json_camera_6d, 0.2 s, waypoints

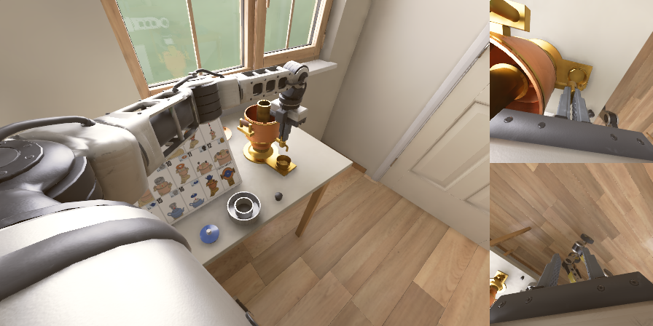R 425 168 60, -1 71 70, 4 70 -71, 42. L 139 -95 648, 1 71 70, 68 51 -53, 6. Base. Head 40 45. Camera 526, 0 -71 -70
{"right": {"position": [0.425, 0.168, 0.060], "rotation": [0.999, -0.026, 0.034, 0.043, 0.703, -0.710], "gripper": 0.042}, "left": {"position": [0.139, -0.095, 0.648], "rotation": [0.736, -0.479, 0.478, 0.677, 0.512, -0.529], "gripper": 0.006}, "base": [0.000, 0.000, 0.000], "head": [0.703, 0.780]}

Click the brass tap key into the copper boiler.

{"right": {"position": [0.425, 0.168, 0.060], "rotation": [0.999, -0.026, 0.034, 0.043, 0.703, -0.710], "gripper": 0.042}, "left": {"position": [0.139, -0.096, 0.647], "rotation": [0.736, -0.483, 0.475, 0.677, 0.512, -0.529], "gripper": 0.000}, "base": [0.000, 0.000, 0.000], "head": [0.703, 0.779]}
